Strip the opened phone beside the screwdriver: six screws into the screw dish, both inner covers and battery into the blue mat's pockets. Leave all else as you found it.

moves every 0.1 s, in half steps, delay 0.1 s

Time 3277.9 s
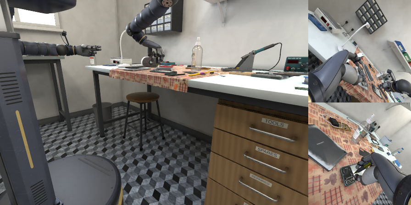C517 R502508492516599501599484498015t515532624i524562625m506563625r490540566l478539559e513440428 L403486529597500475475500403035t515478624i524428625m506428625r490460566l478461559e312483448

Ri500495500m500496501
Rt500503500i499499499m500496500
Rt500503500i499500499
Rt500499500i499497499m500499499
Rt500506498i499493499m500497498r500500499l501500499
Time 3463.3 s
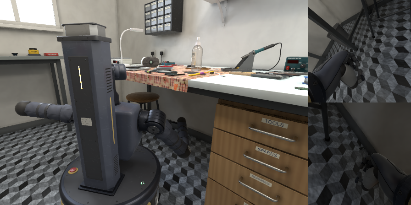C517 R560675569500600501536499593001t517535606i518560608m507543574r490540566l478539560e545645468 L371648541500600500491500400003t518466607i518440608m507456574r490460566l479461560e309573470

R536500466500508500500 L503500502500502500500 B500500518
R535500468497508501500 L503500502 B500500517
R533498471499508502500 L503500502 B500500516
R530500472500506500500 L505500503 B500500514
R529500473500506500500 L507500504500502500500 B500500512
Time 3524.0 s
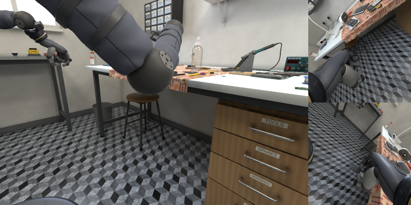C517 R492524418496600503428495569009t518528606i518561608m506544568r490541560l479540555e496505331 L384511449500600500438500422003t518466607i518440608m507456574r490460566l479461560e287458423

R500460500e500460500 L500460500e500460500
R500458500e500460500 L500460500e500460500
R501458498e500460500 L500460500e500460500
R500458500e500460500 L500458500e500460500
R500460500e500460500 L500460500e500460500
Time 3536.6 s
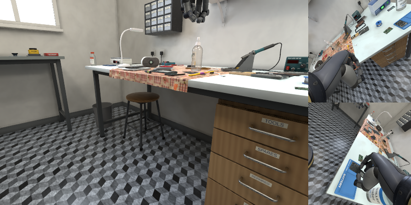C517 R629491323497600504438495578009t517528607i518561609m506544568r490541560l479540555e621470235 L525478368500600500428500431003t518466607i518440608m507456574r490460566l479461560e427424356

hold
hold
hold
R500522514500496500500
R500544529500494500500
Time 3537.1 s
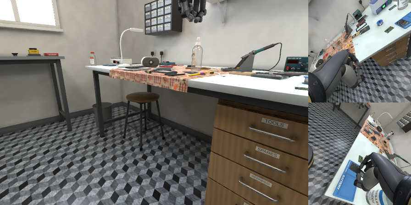C517 R628491324497600504437495577009t517528607i518561609m506544568r490541560l479540555e621470237 L524478368500600500428500430003t518466607i518440608m507456574r490460566l479461560e426424355

R501552536500494500500
R502554537500492500500
R501552536500492500500
R500550533501494498500
R500548529501494498500
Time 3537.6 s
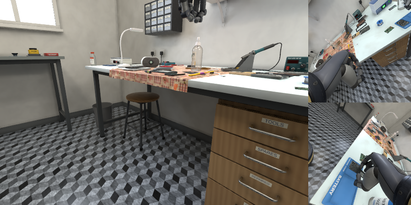C517 R628506334496600503432495573009t517528607i518561609m506544568r490541560l479540555e618470245 L524478368500600500428500430003t518466607i518440608m507456574r490460566l479461560e426424355

R501544524500494500500
R500534514
R500524507
R500520500 L498500499
R498520499
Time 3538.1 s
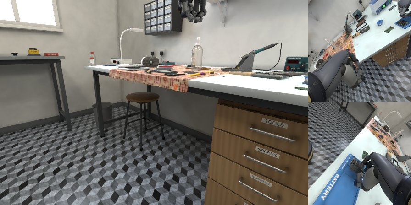C517 R629516338496600503429495571009t517528607i518561609m506544568r490541560l479540555e616469252 L524478368500600500428500430003t518466607i518440608m507456574r490460566l479461560e426424355

R498522499
R500518500
R500510500
hold
hold
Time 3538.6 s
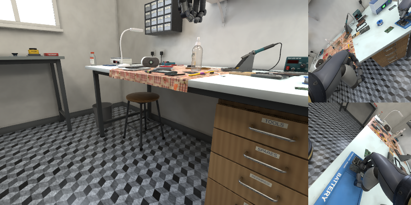C517 R628520338496600503429495571009t517528607i518561609m506544568r490541560l479540555e615470252 L524478368500600500428500430003t518466607i518440608m507456574r490460566l479461560e425424355

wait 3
R503502499
R504504498
R501504498
R501506498
R500506500
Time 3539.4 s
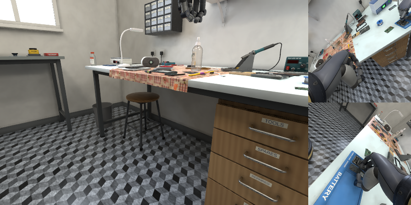C517 R629521338496600503430495571009t517528607i518561609m506544568r490541560l479540555e615470252 L524478368500600500428500430003t518466607i518440608m507456574r490460566l479461560e425424355

R500504500
R500504500
R500504500
hold
hold
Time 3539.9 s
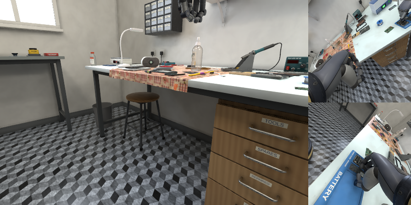C517 R629522338496600503429495571009t517529607i518561609m506544568r490541560l479540555e615470253 L524478368500600500428500430003t518466607i518440608m507456574r490460566l479461560e425424355

hold
R498502499
R498502496
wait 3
Rt499500500i500498499
Rt500499500i500499500
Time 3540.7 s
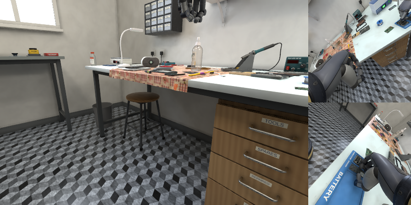C517 R629522338496600503429495571009t517529607i518561609m506544568r490541560l479540555e614470252 L524478368500600500428500430003t518466607i518440608m507456574r490460566l479461560e425424355

Rt500498500i500502500
Rt500497500i500503500
Rt500496501i500505500
R500500500t500497500
Rt500497500i499503500
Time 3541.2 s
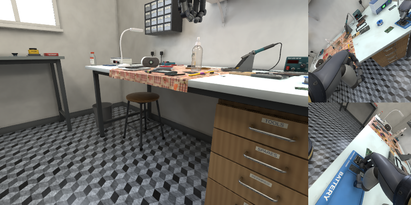C517 R629522338496600503429495571014t517526606i518564608m506544568r490541560l479540555e614470252 L524478368500600500428500430003t518466607i518440608m507456574r490460566l479461560e425424355

Ri499501500
hold
Rt500500501
Rt500503500i500501499m500499506r500499506l500499505
Rt500502500i500499499r500499505l500499504
Rt500502500i500501499r500501503l500500502
R500498500t500502500i500501500r500500502l500500501
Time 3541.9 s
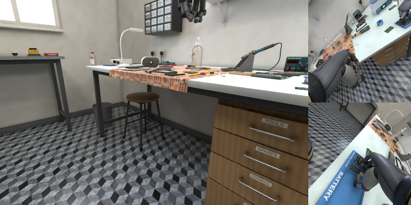C517 R629522338496600503429495571014t517526606i517566608m506543573r490540565l479539559e614470252 L524478368500600500428500430003t518466607i518440608m507456574r490460566l479461560e425424355

R500494500t500502500
R500490500t500501500r500499501
R500488500
R502482501
R506472502
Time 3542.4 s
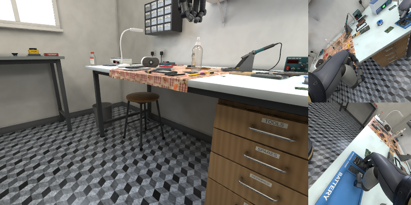C517 R629520338496600503429495571013t517527606i517567608m506543574r490540566l478539559e615470252 L524478368500600500428500430003t518466607i518440608m507456574r490460566l479461560e425424355

R510460499
R511454498
R511452498
R510450499
R509462501
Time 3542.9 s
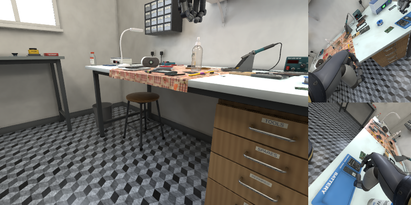C517 R631508337496600503430495571013t517527606i517567608m506543574r490540566l478539559e618468251 L524478368500600500428500430003t518466607i518440608m507456574r490460566l479461560e425424355

R504484500
R501498498500500500500
hold
R500500500
Rt500499501i499501502
Rt501494509i498508511
Rt501482516i497523517
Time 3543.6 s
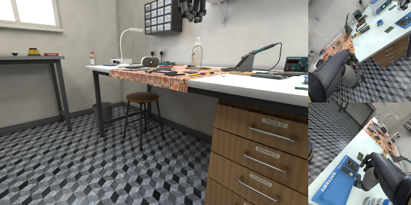C517 R632505338496600503429495571013t517527607i517568608m506543574r490540566l478539559e619466252 L524478368500600500428500430003t518466607i518440608m507456574r490460566l479461560e425424355

Rt499472516i499531513
Rt499469508i501525505
Rt500481502i501512500
Rt498490499
Ri500502499
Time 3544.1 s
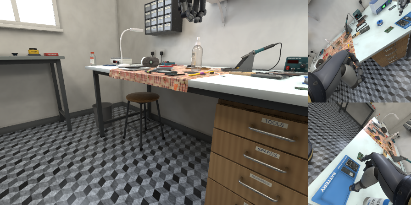C517 R632505338496600503429495571065t517493624i515602625m506543574r490540566l478539559e619466252 L524478368500600500428500430003t518466607i518440608m507456574r490460566l479461560e425424355

Rt498497499i500503499
Ri500502500
Ri500500501 Lt500500501i500499502
Ri500501500 Lt500506507i498491510
Lt500520516i496475517
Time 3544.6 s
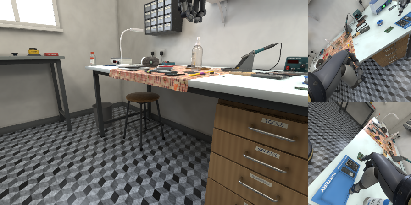C517 R632505338496600503429495571071t515488623i515605624m506543574r490540566l478539559e619466252 L524478368500600500428500430004t518466607i518439609m507456574r490460566l479461560e425424355

Lt499535516i497465514
Lt500538509i499465504
Lt499524502
Lt498513498
hold
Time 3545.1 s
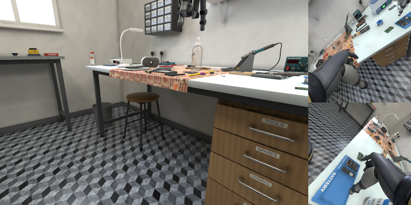C517 R632505338496600503429495571071t515488623i515606624m506543574r490540566l478539559e619466252 L524478368500600500428500430068t517508624i515395624m507456574r490460566l479461560e425424355

hold
hold
hold
R500472500t500510502i500494502 L522498502500514496500t500489501i500513502
R500444500t500516502i500488502 L544496505500530493500t500483501i500519502
R496434502t500515501i500488501 L553496506499536490500t500484501
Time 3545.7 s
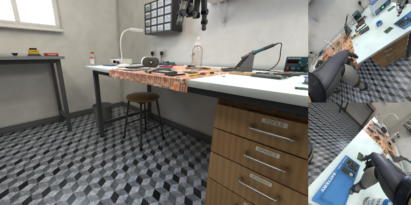C517 R632502338496600503429495571069t515490624i515605624m506543574r490540566l478539559e620466252 L526478368501600500425501433068t515510623i515397624m507456574r490460566l479461560e426424355

R488438507502500501500t500510500i500489500 L553498506500534488500t499486500i500513500
R479446510505500508500t500508499i500490499 L551498506500534488500t499486500i500512500
R472454513509500515500t500512500i500488500 L551496506499536490500t500487500i500512500
R469462515511502516500t500512500i500488500 L551496506499534490500t500489500i500512500
R465468518511502516500t500511500i500488500 L552498505501534491500t500491500i500512500
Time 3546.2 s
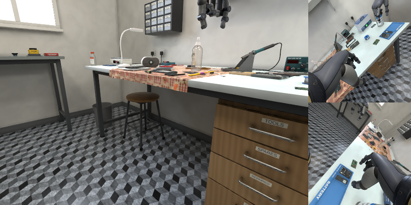C517 R628486340491599507430488571039t515510624i515585625m506543574r490540566l478539559e621464254 L541477370510599497408508462031t515485624i515422625m507456575r490460566l479461560e433427359

R464470519511500516500t500509500i500488500 L552498505501534491500t500492500i500512500
R464470519511500516500t500508500i500488500 L552498505500536488500t500491500i500512500
R464470519511502516500t500509500i500488500 L551498506500536488500t500490500i500506500
R465472518509502515500t500510500i500489500 L552496507499534490500i500503500
R477482509t500510500i500495500 L552496507501534491500t501497499i501506498m500500499l500500499
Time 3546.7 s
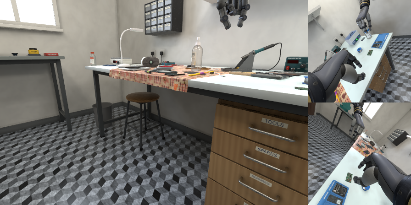C517 R617477346476595518434470569015t515525625i515566626m506543574r490540566l478539559e617466256 L556476371518598493402518495009t515471624i515439626m507456575r490460566l479461560e445431364

Rt500504500i500496500 L552496505502536489500t500499500i500502500m499500500l501500500
R500500500502500501500 L552498505500536488500t500498499i500503499
Rt500504498i501493498m500500499r500500499l501500499 L552498507499534490500t501493498i501506498m500500498r500500498l500500499
Rt500503500i500499500m500501500r500500501l501500500 L552500507501534491500t500501500i500499500m501500500r499500500l499500500
Rt500505499i500496499r500500499 L549498505501532491500t500497499i500503499m500500499r500500499l500500499
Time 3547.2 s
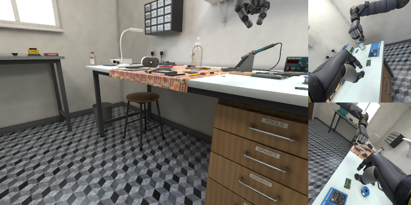C517 R614475347472594520436466569002t515533624i516558625m506543574r490540566l479539559e616467257 L571475373524596485407527527000t515466623i516444624m506456574r490460566l479461559e463437366

Rt501508498i501492498m500500497r500500497l500500498 L529498502502520494500t500494498i501506498m500500497r500500497l500499498
Rt500499500i500502500m500500501r500501500l500500501 Lt501489497i502511496l501499497
Rm500500501r500500501l500500501 Lt500502502i499494502m500500502r500500502l500500501
Rm500500502 L497500501500500500500t500504502i499496502m500500503r500500503
Lt500502501m500501500r500499500l500500501
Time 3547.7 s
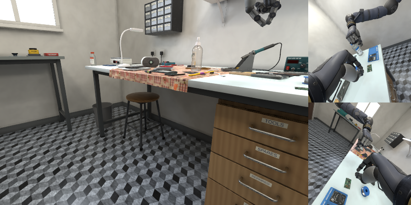C517 R614475347472594520436466569000t515537624i516556625m506544574r490540565l479539559e616467257 L578475374525595482414531541000t515461622i517448623m506456571r490460563l479460557e473439366

R503500499 Lt500502501i500497501m500500501r500500501l500500501
hold
hold
B500500502
B500500508
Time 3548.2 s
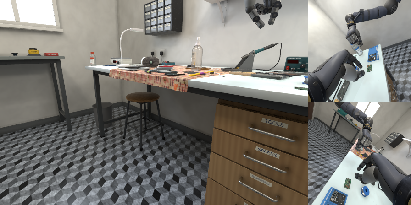C517 R614475347472594520436466569001t515535624i516558625m506544574r490540566l479539560e616467257 L578475374525595482414531541001t515465624i516442625m506456574r490460566l478461559e473440366

B500500516
R500500500 L500498500 B500500525
R497500501 L497498501e498492503 B500500532
B500500539
B500500546
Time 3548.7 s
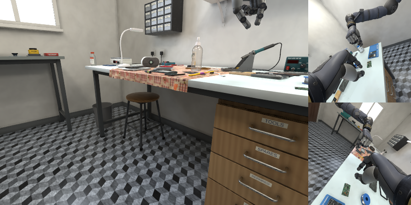C517 R607475354471594518431466564001t515535624i516558625m506544574r490540566l479539560e615467264 L568475378526595484411530535001t515465625i516442626m506456574r490460566l478461559e464439364

B500500553
R497500501 B500500558
L497500501 B500500563
B500500568
L498500499 B500500573
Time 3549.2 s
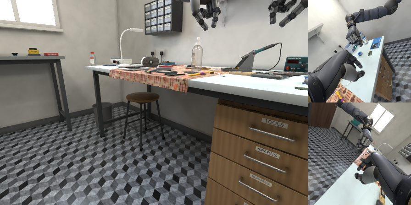C517 R581475372468594512419466548001t515535624i516558625m506544574r490540566l479539560e607467286 L538475388529595489406531516001t515465625i516442626m506456574r490460566l478461559e439439352

L498500499 B500500576
R497498501 B500500578
R497498501500498500500 B500500580
B500500581
R501500498 B500500581
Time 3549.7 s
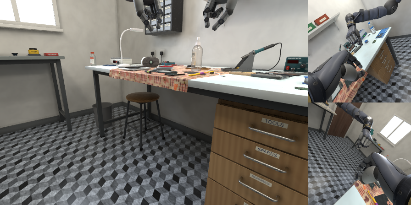C517 R539475388466594501409466522001t515535624i516558625m506544574r490540566l479539560e590467313 L494475390531595498406531488001t515465625i516442626m506456574r490460566l478461559e410439327

B500500580
B500500579
B500500577
B500500573
B500500569
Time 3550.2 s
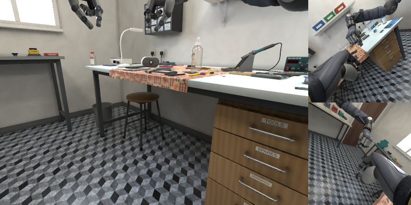C517 R493475390467594491406466493001t515535624i516558625m506544574r490540566l479539560e564467334 L450475378530595508414531459001t515465625i516442626m506456574r490460566l478461559e389439293

B500500564
B500500559
B500500553
L502500501 B500500547
R502500501 B500500540
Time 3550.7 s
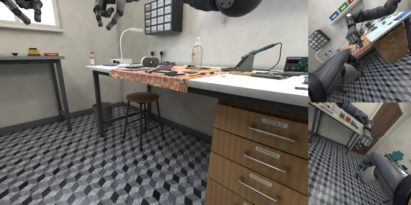C517 R458475382470594483411466470001t515535624i516558625m506544574r490540566l479539560e541467345 L418475360527595515426531440001t515465625i516442626m506456574r490460566l478461559e380439262

R503500502500502500500 B500500532
B500500524
L503500502 B500500516
R504498500 B500500509
B501500503
